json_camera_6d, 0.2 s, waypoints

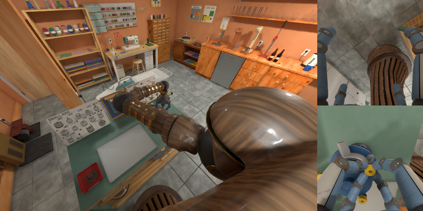R 42 36 1056, 0 70 72, -8 72 -69, 23, tips 0 -21 178, 21 0 178, 0 22 178, -22 0 178. L -465 929 387, -1 70 72, -76 -47 45, 195, tips 0 110 179, 110 0 179, 0 -110 179, -110 0 179. Base. Head -36 46. Camera 1792, 0 -70 -72
{"right": {"position": [0.042, 0.036, 1.056], "rotation": [0.997, 0.059, -0.051, -0.078, 0.716, -0.693], "gripper": 0.023, "thumb": [0.000, -0.021, 0.178], "index": [0.021, 0.000, 0.178], "middle": [0.000, 0.022, 0.178], "ring": [-0.022, 0.000, 0.178]}, "left": {"position": [-0.465, 0.929, 0.387], "rotation": [-0.655, 0.541, -0.528, -0.756, -0.473, 0.452], "gripper": 0.195, "thumb": [0.000, 0.110, 0.179], "index": [0.110, 0.000, 0.179], "middle": [0.000, -0.110, 0.179], "ring": [-0.110, 0.000, 0.179]}, "base": [0.000, 0.000, 0.000], "head": [-0.629, 0.800]}

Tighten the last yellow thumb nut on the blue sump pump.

{"right": {"position": [0.042, 0.036, 1.055], "rotation": [0.985, -0.123, 0.124, 0.174, 0.707, -0.685], "gripper": 0.027, "thumb": [0.000, -0.024, 0.177], "index": [0.023, 0.000, 0.177], "middle": [0.000, 0.023, 0.177], "ring": [-0.024, -0.001, 0.177]}, "left": {"position": [-0.465, 0.930, 0.387], "rotation": [-0.655, 0.541, -0.528, -0.756, -0.473, 0.452], "gripper": 0.195, "thumb": [0.000, 0.110, 0.179], "index": [0.110, 0.000, 0.179], "middle": [0.000, -0.110, 0.179], "ring": [-0.110, 0.000, 0.179]}, "base": [0.000, 0.000, 0.000], "head": [-0.629, 0.800]}
